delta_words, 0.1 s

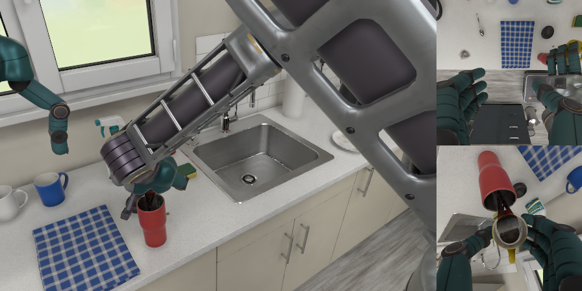R -183 544 703, -8 68 73, -95 -28 15, 70, tips 0 -49 232, 37 41 234, 0 50 235, -37 42 234. L -391 340 499, 0 100 0, 83 0 56, 122, tips 0 76 232, 37 -74 235, 0 -74 235, -37 -74 235. Camera 1672, 0 54 84, 100 -1 0

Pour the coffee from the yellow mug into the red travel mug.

R left 2 up 3 near 6 tipaway 6 ccw 2 tipright 1 close 15t500525494i500490498m500480496r500488498 L right 0 open 1t500500500i500500500m500500500r500500500
